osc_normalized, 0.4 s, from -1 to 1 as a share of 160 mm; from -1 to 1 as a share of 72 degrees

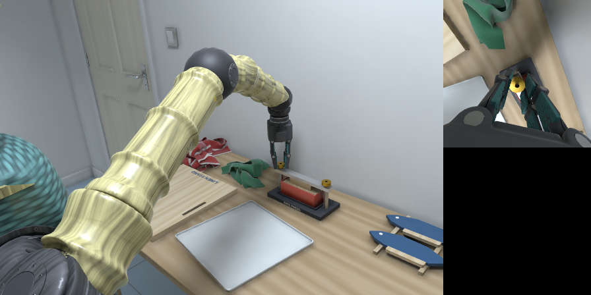R 955 71 130, -1 0 -100, 67 -75 0, 25. Base. Camera -14 -638 730, 64 66 -41, 69 -72 -9

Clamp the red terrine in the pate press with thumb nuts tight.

[-0.002, 0.003, -0.005, 0.002, 0.003, 0.609, 0.36, 0.000, 0.000, 0.000]
